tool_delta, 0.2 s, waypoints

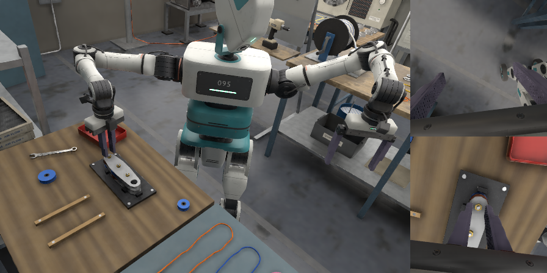R -286 759 851, -1 100 0, 61 0 80, 23. L 518 604 704, 0 100 0, -99 0 11, 128. Base. Camera 845, 6 61 79, 100 -9 0

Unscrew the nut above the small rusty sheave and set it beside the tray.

R500500512500500500500 L501500499 B500500500
